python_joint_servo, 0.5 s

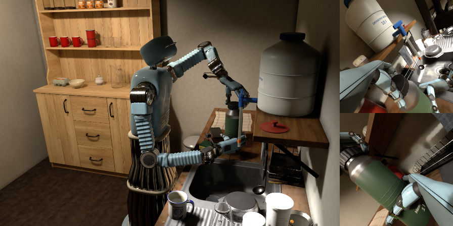R joints 9 12 -10 97 97 -46 9, 478 40 102, -31 95 0, 95 31 4, 92, tips 15 34 128, 25 143 127, 7 143 128, -11 143 122, -27 150 107. L joints 110 76 -88 130 71 -47 58, 482 35 284, -2 0 -100, -82 57 1, 83, tips 16 -39 128, 25 -137 128, 6 -139 127, -11 -139 122, -28 -142 106. Torso joints 387. Camera 615 -1447 795, -30 89 -35, 95 30 -3
right.servo_j([0.161, 0.209, -0.179, 1.699, 1.687, -0.801, 0.154])
right.gripper.move(0.092)
right.move_thumb(0.015, 0.034, 0.128)
right.move_index(0.025, 0.143, 0.127)
right.move_middle(0.007, 0.143, 0.128)
right.move_ring(-0.011, 0.143, 0.122)
right.move_little(-0.027, 0.150, 0.107)
left.servo_j([1.911, 1.318, -1.528, 2.263, 1.247, -0.818, 1.008])
left.gripper.move(0.083)
left.move_thumb(0.016, -0.039, 0.128)
left.move_index(0.025, -0.137, 0.128)
left.move_middle(0.006, -0.139, 0.127)
left.move_ring(-0.011, -0.139, 0.122)
left.move_little(-0.028, -0.142, 0.106)
torso.move(0.387)

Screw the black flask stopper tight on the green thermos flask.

right.servo_j([0.158, 0.208, -0.176, 1.693, 1.692, -0.803, 0.146])
right.gripper.move(0.077)
right.move_thumb(0.014, 0.048, 0.130)
right.move_index(0.024, 0.127, 0.129)
right.move_middle(0.006, 0.134, 0.128)
right.move_ring(-0.011, 0.138, 0.123)
right.move_little(-0.026, 0.150, 0.107)
left.servo_j([1.940, 1.171, -1.474, 2.325, 1.082, -1.199, 1.510])
left.gripper.move(0.076)
left.move_thumb(0.016, -0.043, 0.127)
left.move_index(0.025, -0.134, 0.128)
left.move_middle(0.006, -0.136, 0.127)
left.move_ring(-0.011, -0.132, 0.122)
left.move_little(-0.028, -0.134, 0.106)
